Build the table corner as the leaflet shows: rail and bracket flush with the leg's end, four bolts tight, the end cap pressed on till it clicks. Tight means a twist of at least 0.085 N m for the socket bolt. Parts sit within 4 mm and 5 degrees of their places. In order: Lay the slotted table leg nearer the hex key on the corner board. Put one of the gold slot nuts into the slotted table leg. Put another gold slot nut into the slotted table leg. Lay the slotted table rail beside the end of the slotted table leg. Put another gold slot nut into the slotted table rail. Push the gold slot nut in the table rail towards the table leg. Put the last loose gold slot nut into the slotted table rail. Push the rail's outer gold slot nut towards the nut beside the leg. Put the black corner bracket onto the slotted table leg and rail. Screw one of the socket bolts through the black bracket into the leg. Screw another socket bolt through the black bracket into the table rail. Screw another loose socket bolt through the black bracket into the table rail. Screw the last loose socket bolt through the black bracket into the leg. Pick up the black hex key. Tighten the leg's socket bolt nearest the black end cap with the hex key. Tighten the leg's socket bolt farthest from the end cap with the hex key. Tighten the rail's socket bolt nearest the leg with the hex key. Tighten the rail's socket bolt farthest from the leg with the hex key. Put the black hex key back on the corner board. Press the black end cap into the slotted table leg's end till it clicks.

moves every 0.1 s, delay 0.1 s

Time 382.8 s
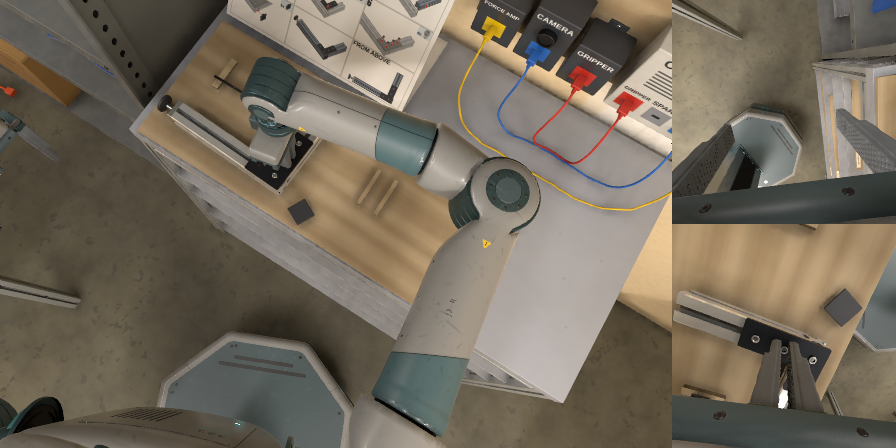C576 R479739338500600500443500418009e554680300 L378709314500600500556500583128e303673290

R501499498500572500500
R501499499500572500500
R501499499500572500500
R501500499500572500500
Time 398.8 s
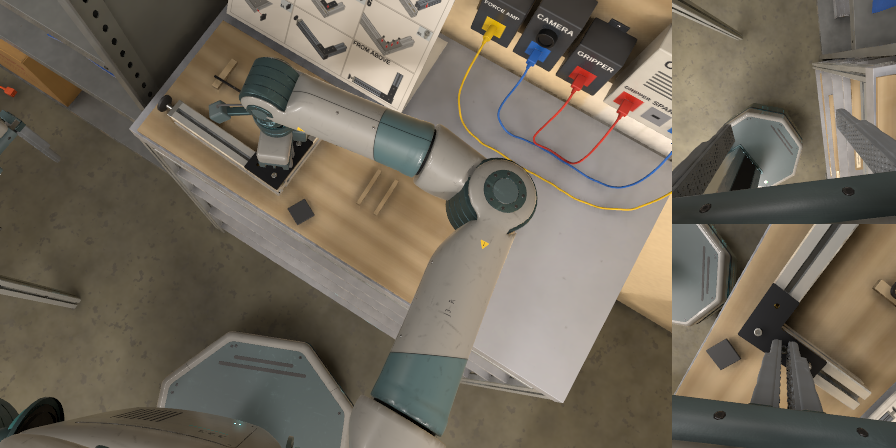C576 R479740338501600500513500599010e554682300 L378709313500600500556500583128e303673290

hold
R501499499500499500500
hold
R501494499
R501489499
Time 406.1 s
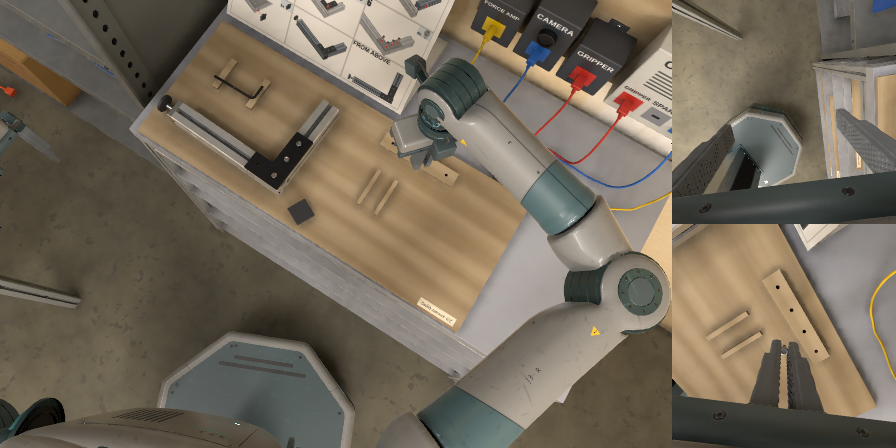C576 R533733334500600500594500535009e587679274 L378709313500600500556500583128e304673290

R428499499500479501500
R428499499500479501500
R428499499500479501500e455498538
R428499500500479501500
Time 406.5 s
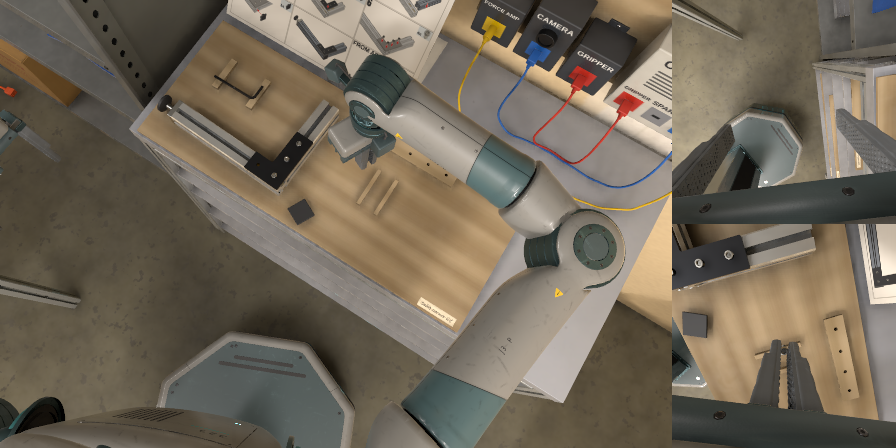C576 R508733335500600500582500557009e574679287 L378709313500600500556500583128e304673290

R428499500500479501500
R428499500500479501500
R430499500501480500500
R438500500501482500500
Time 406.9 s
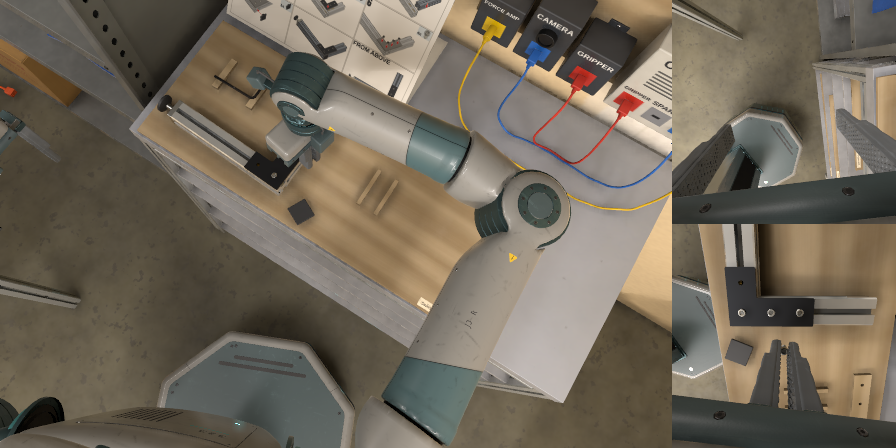C576 R483733336500600499565501576009e556678299 L378709314500600500556500583128e303673290

R448501499501485500500
R465506499500490501500
R480509499500494501500
R492509499
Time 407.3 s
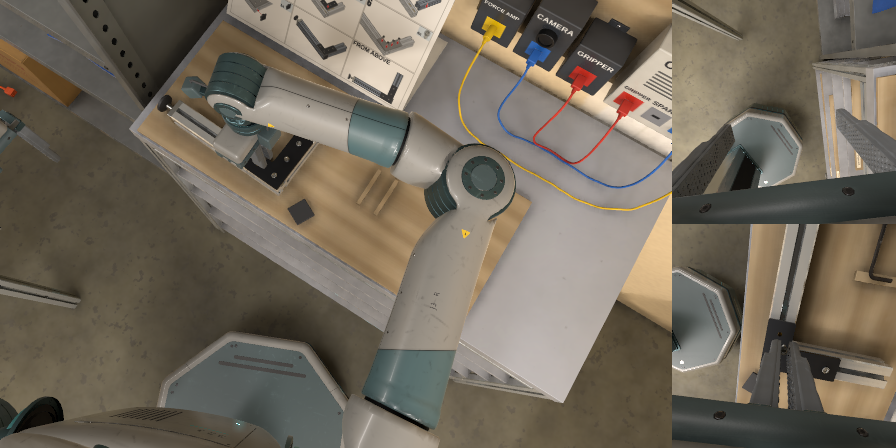C576 R466734336501600500552500586009e544679305 L378709314500600500556500583128e304673291

hold
hold
hold
hold
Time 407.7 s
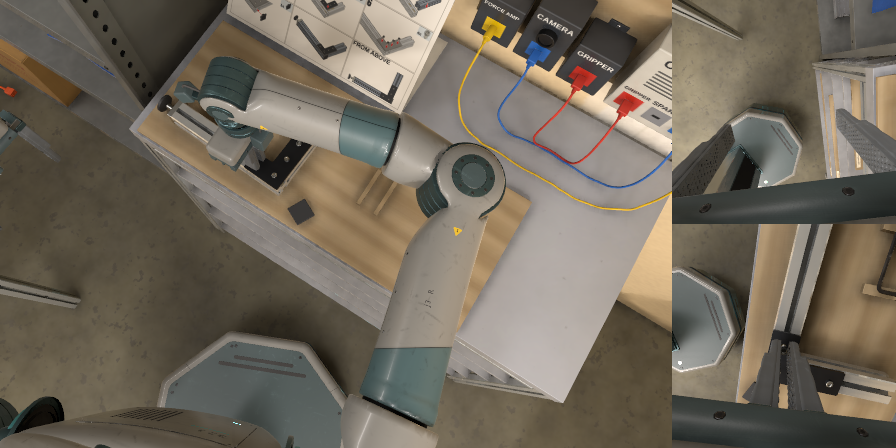C576 R465736336500600500550500586009e543680305 L378709313500600500556500583128e304673290

hold
R502499499
hold
hold
hold
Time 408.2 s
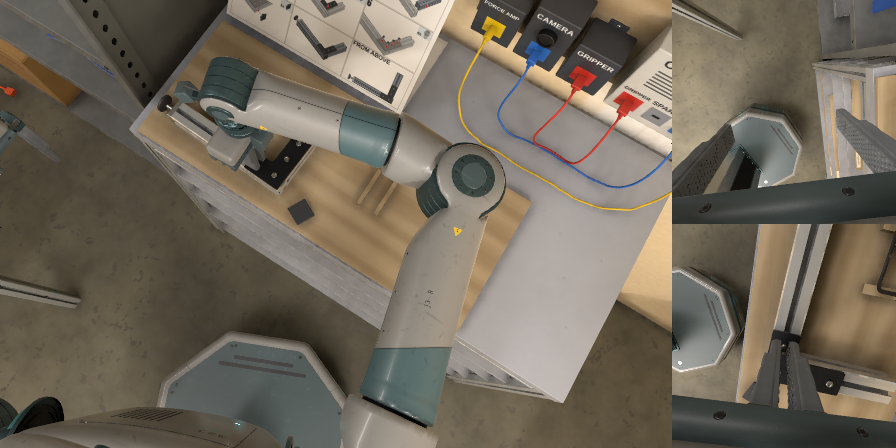C576 R465736336500600500550500586009e543680305 L378709313500600500556500583128e303673290

R501501498
R502502498
R502505498
R501505499
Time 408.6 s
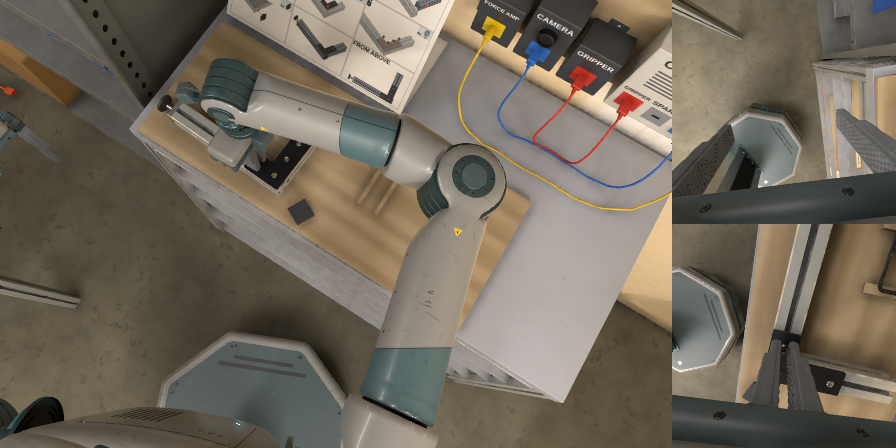C576 R465737336500600500550500586009e543680304 L378709313500600500556500583128e304673290

R501506499
R500505499
hold
hold
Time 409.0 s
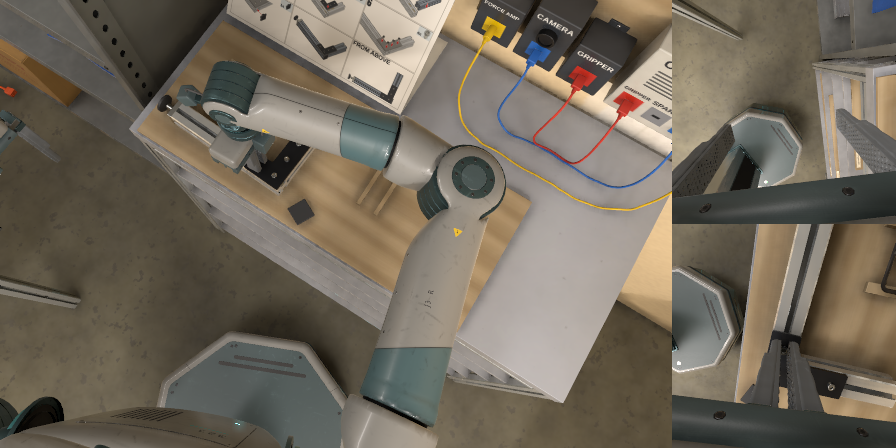C576 R465739336500600499550500586009e543682304 L378709314500600500556500583128e304673290

hold
hold
R501499498501523500500
R501499499501547500500
R501499499501565500500
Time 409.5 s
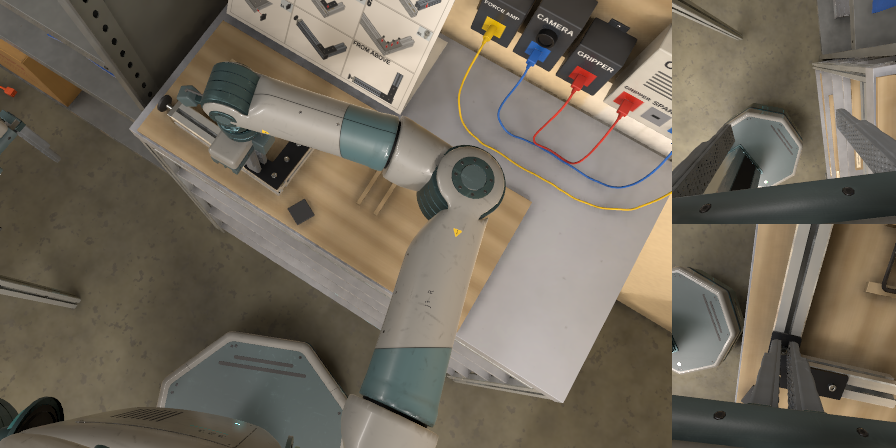C576 R465739336500600500555500584009e543682304 L378709314500600500556500583128e304673290

R501499499500570500500
R501499499500571500500
R501499499500571501500
R501499499500572501500
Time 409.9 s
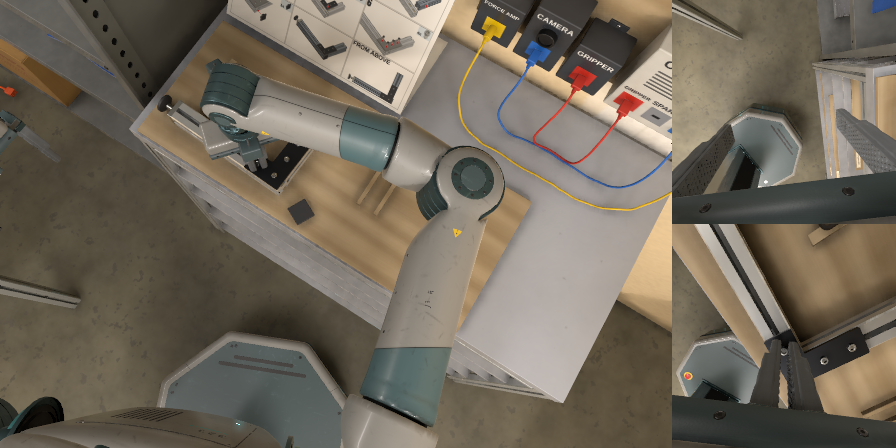C576 R465739336501600500600499510009e543683304 L378709314500600500556500583128e304673290

R501499498500572500500
R501499498500572500500
R500499499500571500500
R500499499500571500500
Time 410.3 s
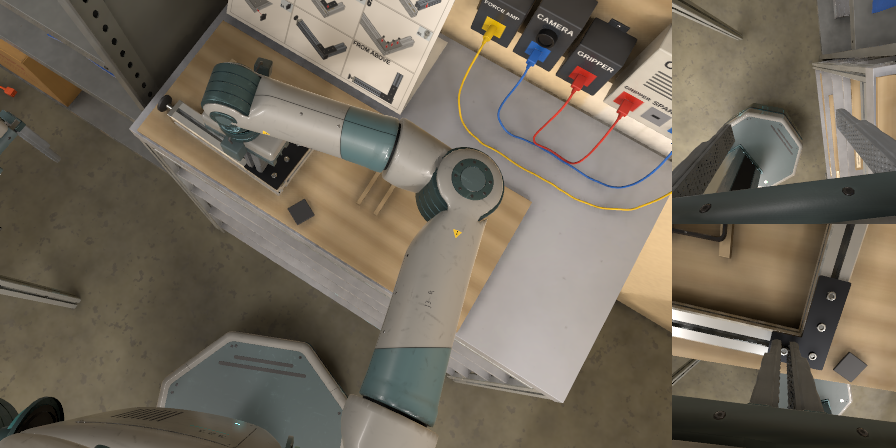C576 R465739336500600500573500432009e543684304 L378709314500600500556500583128e304673290

R500499499500572500500
R501499498500572500500
R501499498501572500500e500502500
R501499498501572500500
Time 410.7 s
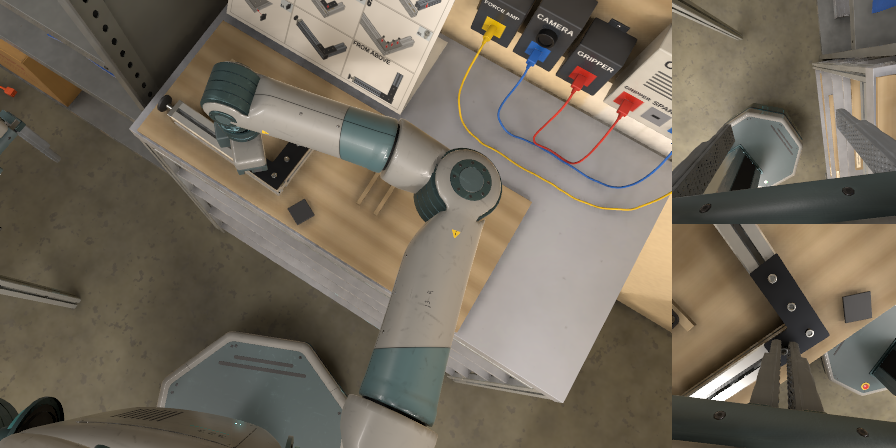C576 R465739336500600499497499400009e543685304 L378709314500600500556500583128e304673290

R500499499500572500500
R500499499500572501500
R500499499500571501500
R501499499500571500500
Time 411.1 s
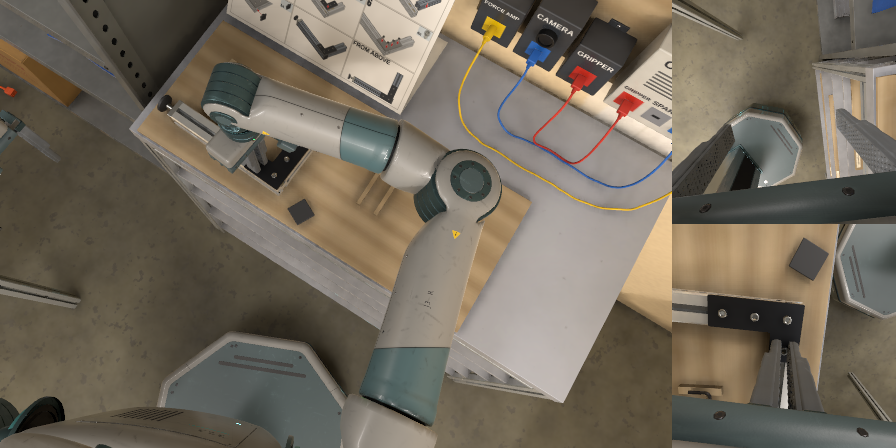C576 R465739336500600500423500436009e543686304 L378709314500600500556500583128e304673291

R501499499500571500500
R501499499500572500500
R501499499500572499500
R501499499500572499500
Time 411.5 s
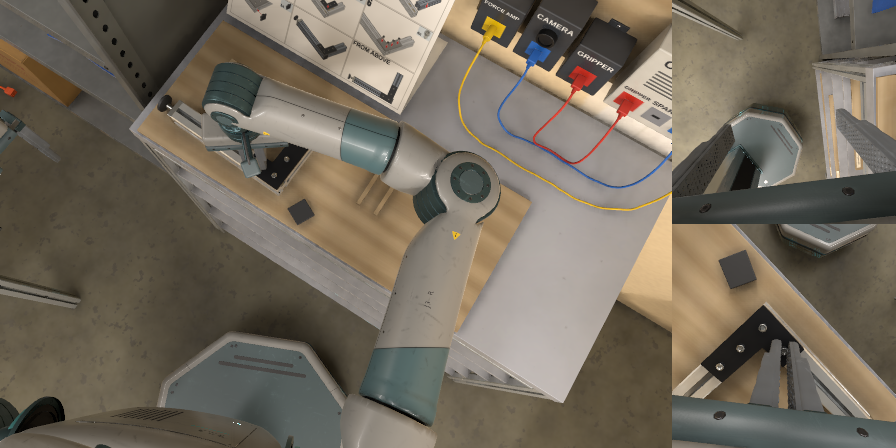C576 R465739336499600500401499515009e543687304 L378709313500600500556500583128e304673290

R501499499500572500500
R501499499501572500500
R501499499500572500500
R501499499500571500500
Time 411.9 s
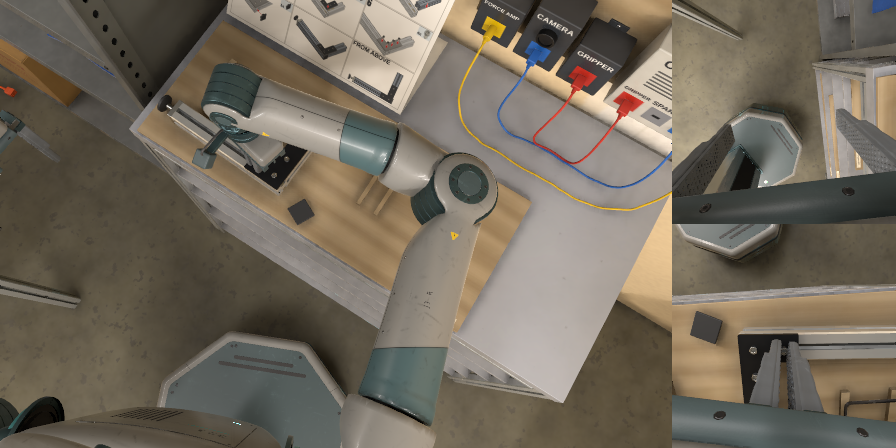C576 R465739336500600500446500584009e543689304 L378709313500600500556500583128e304673291

R501499499500555500500
R501499499500532500500
hold
hold
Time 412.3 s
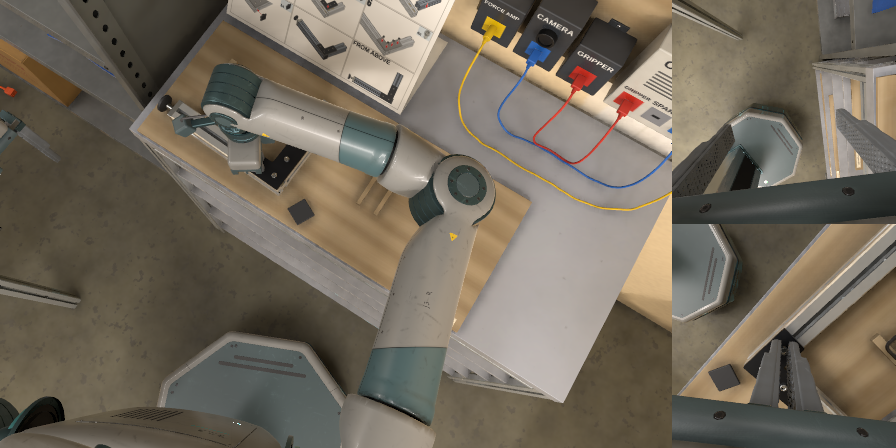C576 R465739336500600500502500600009e542690304 L378709314500600500556500583128e304673291

hold
R501499499500500500515
R501499499500500500507
hold
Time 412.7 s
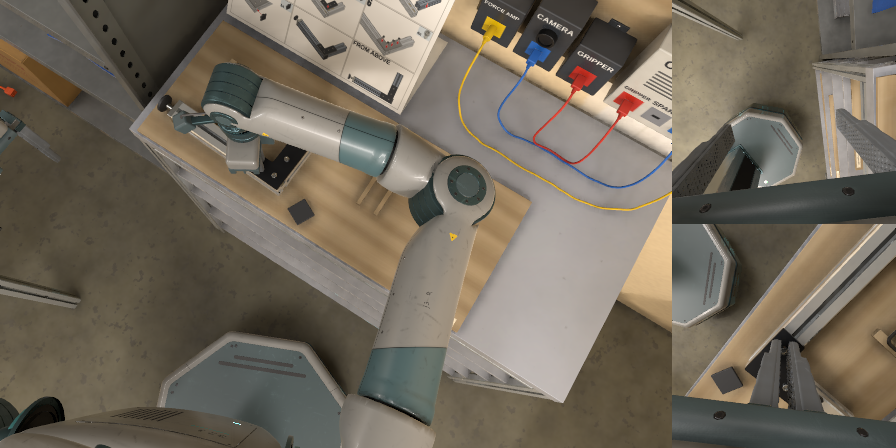C576 R465739336500600500503500600024e542690304 L378709313500600500556500583128e304673291

R500499498501483500500e504477501
R500499498501460500500e506463501
R501498499500441500500
R501498499500432500500
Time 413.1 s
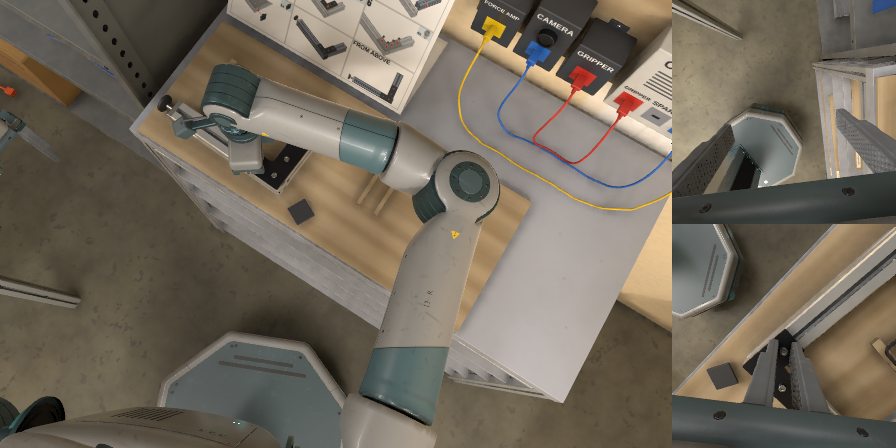C576 R465739336500600500476500597016e544681304 L378709314500600500556500583128e304673291

R501499499499429500500
R501499499500428500500
R501499499500428500500
R501499498500428501500
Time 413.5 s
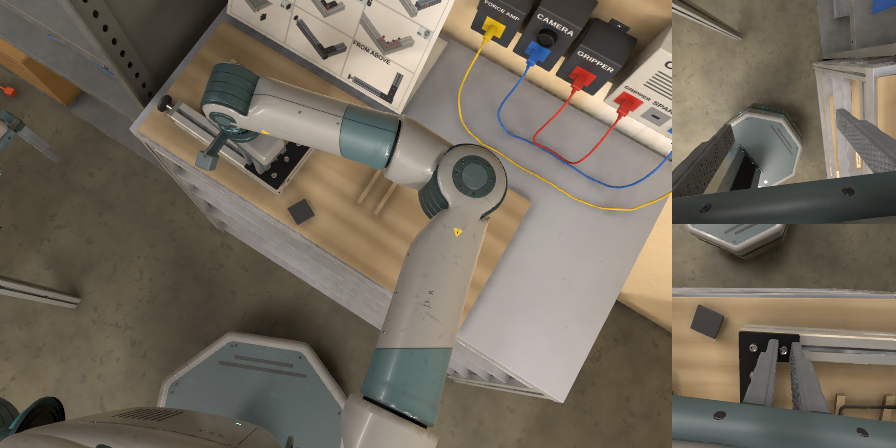C576 R465739336500600500412500548016e544680304 L378709314500600500556500583128e304673291

R501499499500428501500
R501499499500429501500
R501499499500429500500
R501499499500429500500
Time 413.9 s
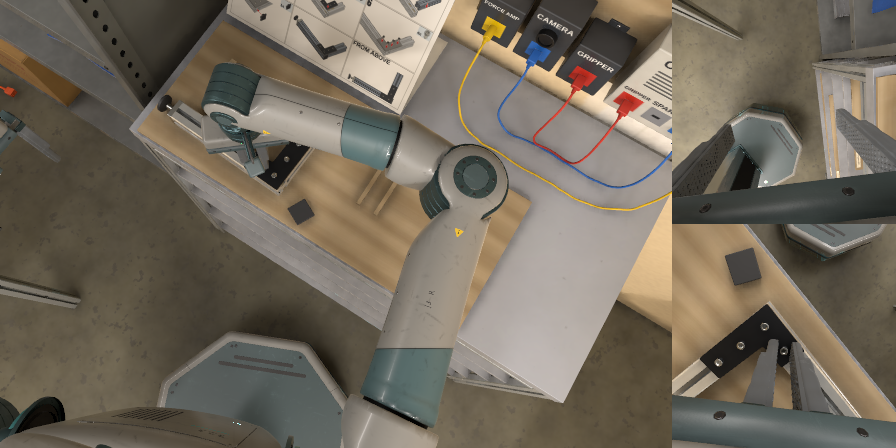C576 R465739336500600500406500466016e544680304 L378709313500600500556500583128e304673291

R500499499500428500500
R500499499500428500500
R500499499500428500500
R501499499500428500500
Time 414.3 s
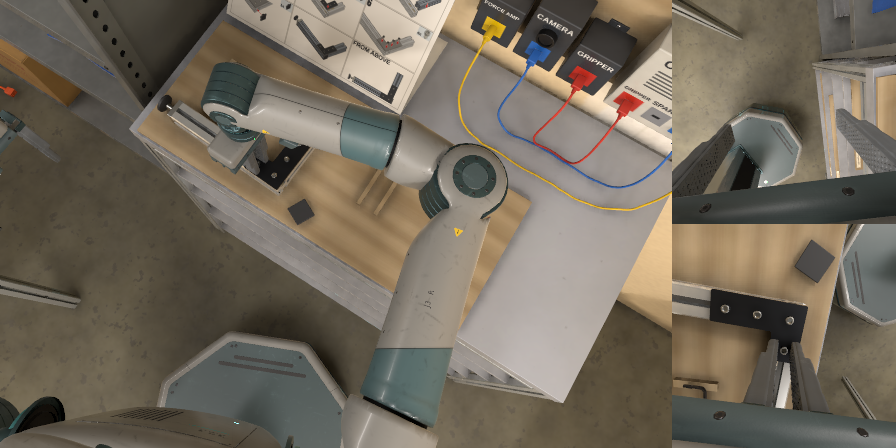C576 R465739336500600500463500407016e544680304 L378709313500600500556500583128e304673291

R501499499500428501500
R501499498500428501500
R501499498500428500500
R501499499500429500500
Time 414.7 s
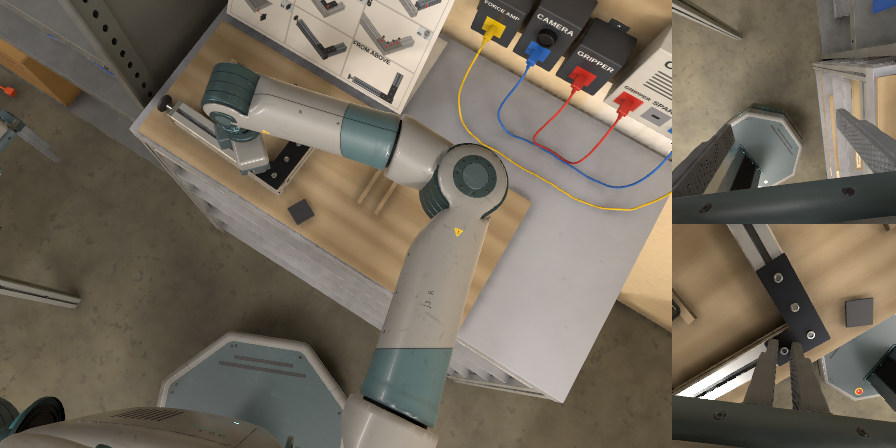C576 R465739336500600500546500411016e544680304 L378709314500600500556500583128e304673291

R501499499500429500500
R501499499500429500500
R501499499500428500500
R501499499500428500500
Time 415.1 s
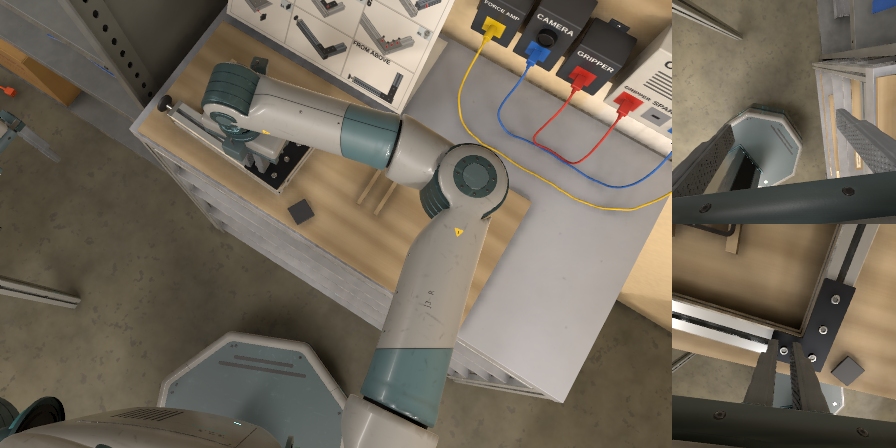C576 R465739336500600500597500475016e544680304 L378709314500600500556500583128e304673291

R500499499500428500500
R500499499500428500500
R500499499500428500500
R501499499500439500484
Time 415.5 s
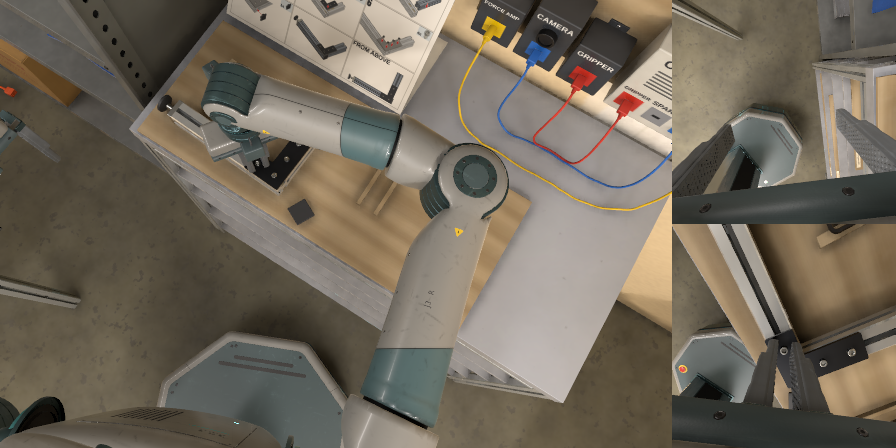C576 R465739336500600500583500556016e544679304 L378709314500600500556500583128e304673291

R501499499500461500500
hold
hold
R501500499501510500500
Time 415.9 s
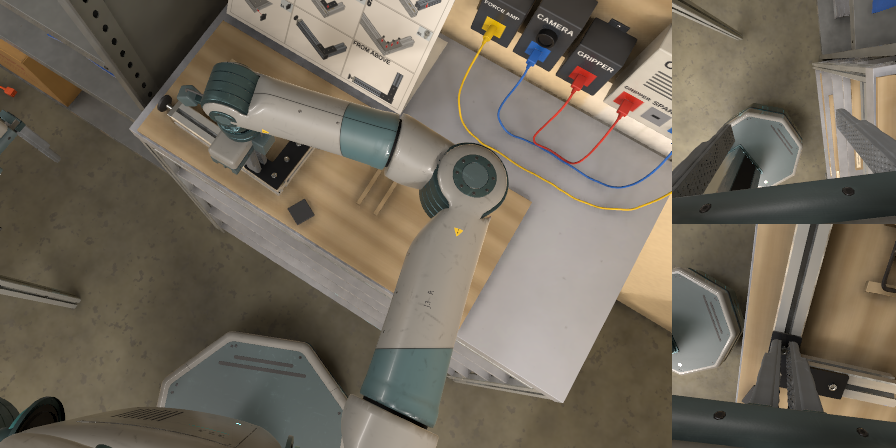C576 R465739336500600500551500586008e544679304 L378709313500600500556500583128e304673291

R501500499501533500500
R501500499500554500500e500499500
R501500499500567500500
R501500499500571500500
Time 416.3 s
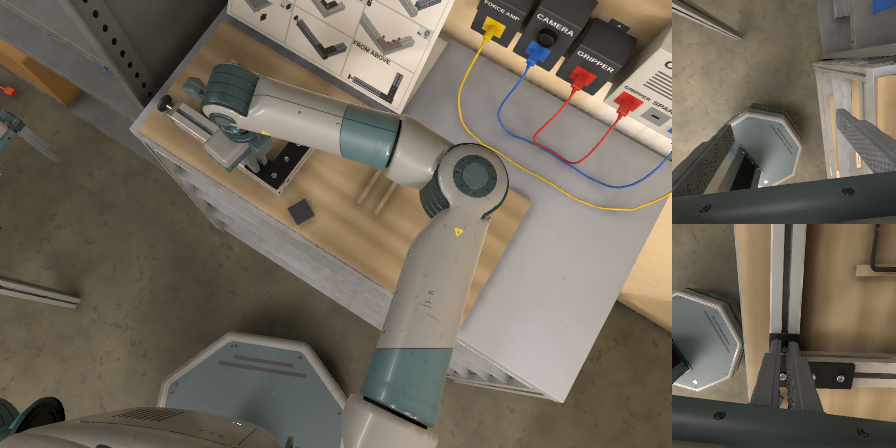C576 R465739336500600500580500560008e544679304 L378709313500600500556500583128e304673291

R501500498500572500500
R501500498500572500500
R501500498500572500500
R501500498500572500500
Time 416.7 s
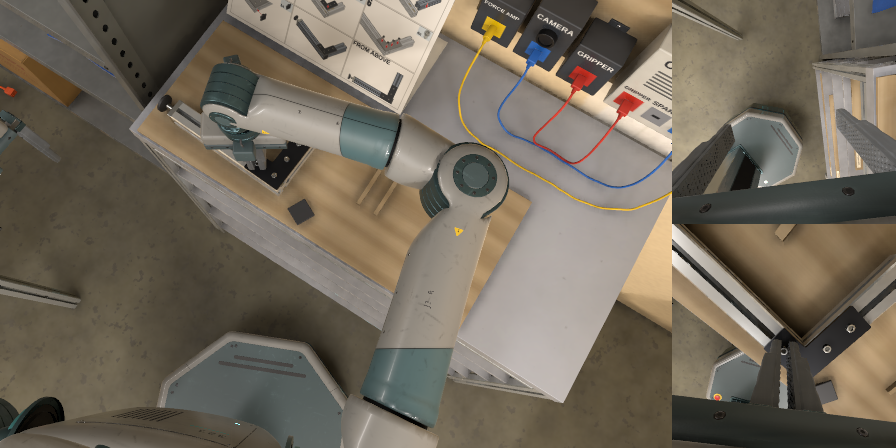C576 R465739336500600500598500480008e544679304 L378709314500600500556500583128e304673291

R501500498500572500500
R500500499500572500500
R500500499500572501500
R500500499500572501500
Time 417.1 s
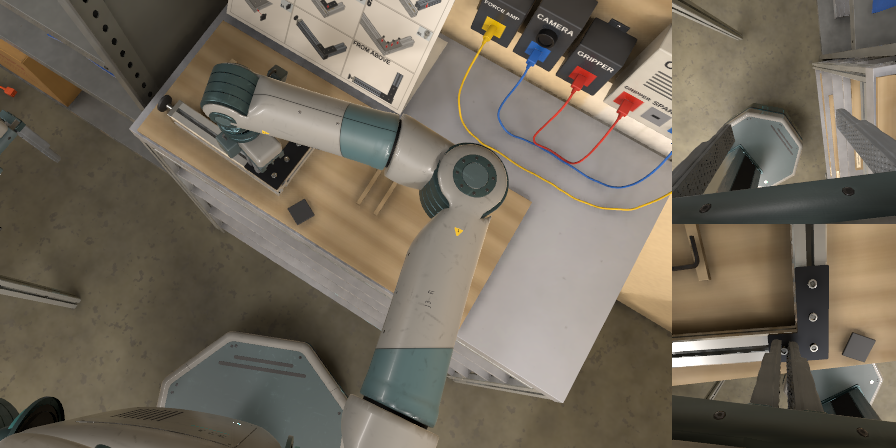C576 R465739336501600500549499413008e544680304 L378709313500600500556500583128e304673291

R500500499500572501500
R500500499500571500500e500500500
R500500499500571500500
R500500499500572500500
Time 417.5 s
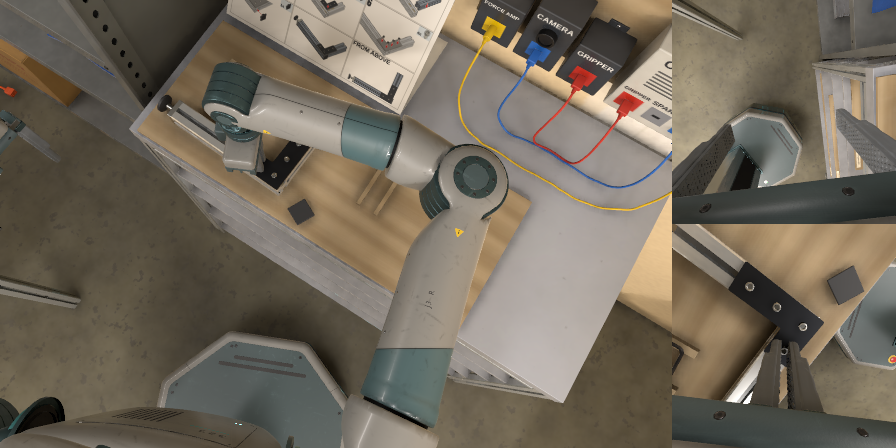C576 R465739336500600499467499405008e544680304 L378709313500600500556500583128e304673290

R500500499501572500500
R501500499501572500500
R501500499500572500500
R501500499500572500500
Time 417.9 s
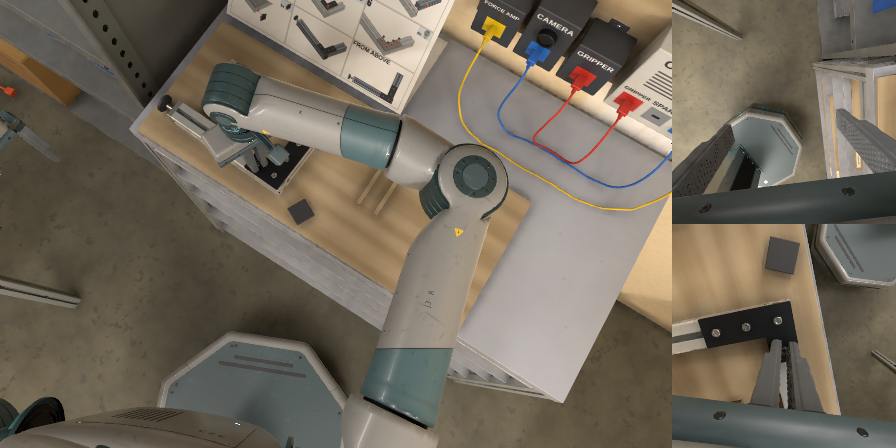C576 R465739336500600500407500462008e544680304 L378709313500600500556500583128e304673290

R501500499500572500500
R501500499500572500500
R501500499500572500500
R501500499500572500500e500500500
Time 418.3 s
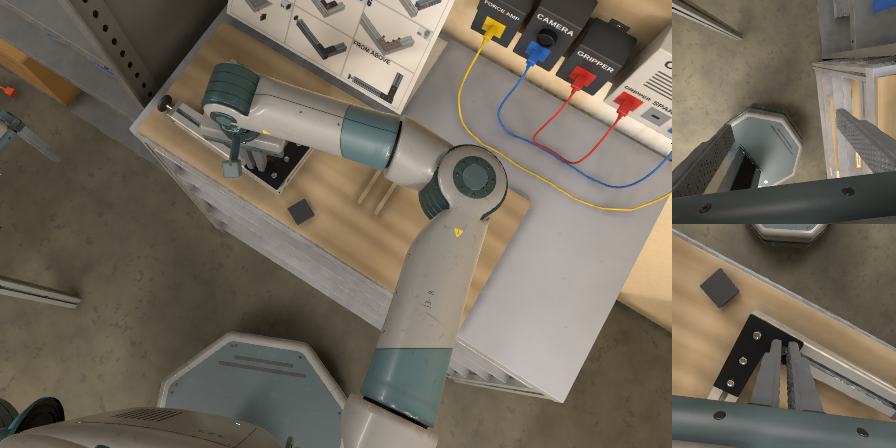C576 R465739336500600500411500545008e544681304 L378709313500600500556500583128e304673291

R501500499500572500500
R501500499500572500500
R501500499500566499500
R501500499500546499500
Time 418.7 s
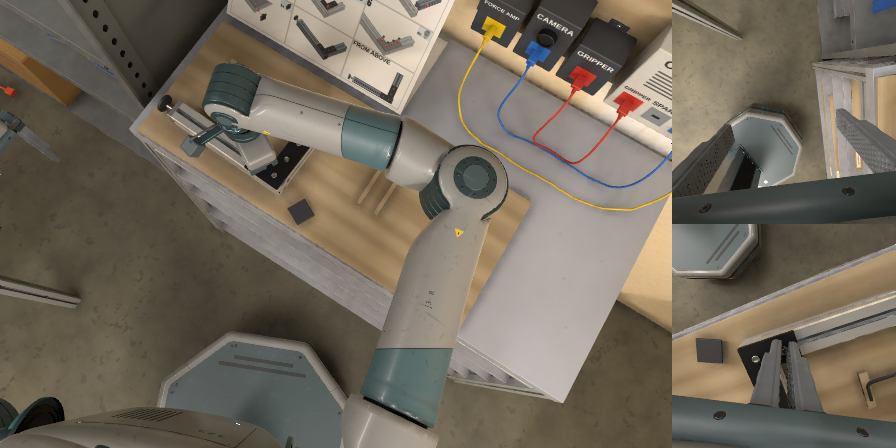C576 R465739336499600500474500597008e544681304 L378709313500600500556500583128e304673291

hold
hold
hold
hold
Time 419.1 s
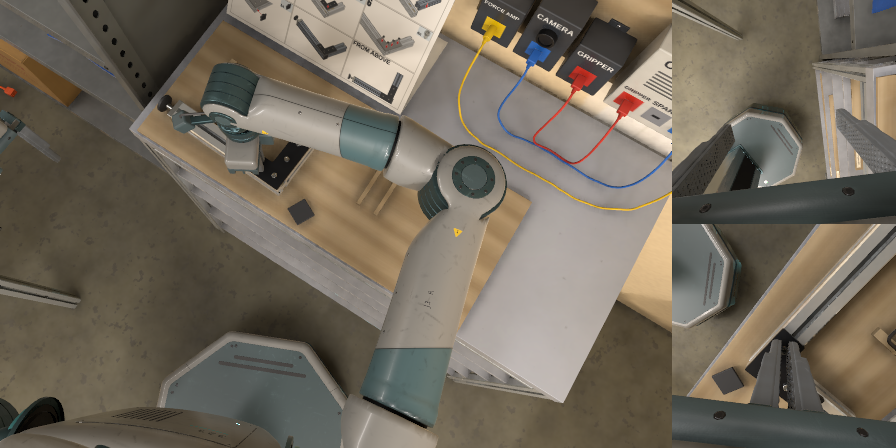C576 R465739336500600500504500600008e544681304 L378709313500600500556500583128e304673291

R501500499500500500514
R501500499500500500508
hold
hold
